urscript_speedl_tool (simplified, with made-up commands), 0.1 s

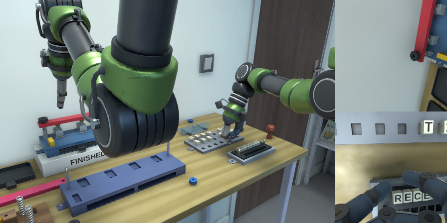R 237 411 860, 7 97 22, 76 -19 61, 0, tips 0 -8 145, 12 21 147, -12 -22 98. L -312 169 723, -48 55 68, 32 83 -45, 126, tips 0 75 145, 12 -74 147, -12 -74 147. Base. Camera 471, 1 34 94, 100 -2 0

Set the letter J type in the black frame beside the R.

right: speedl(in_tool([0.085, 0.020, 0.015, -0.02, 0.41, -1.58]), a=5)
right: rq_move(255)
right: set_thumb([0.000, 0.000, 0.000])
right: set_index([0.000, 0.000, 0.000])
right: set_middle([0.000, 0.000, 0.000])
left: speedl(in_tool([0.000, 0.000, 0.000, 0.00, 0.00, 0.00]), a=5)
left: rq_move(0)
left: set_thumb([0.000, 0.000, 0.000])
left: set_index([0.000, 0.000, 0.000])
left: set_middle([0.000, 0.000, 0.000])
set_base([0.000, 0.000, 0.00])
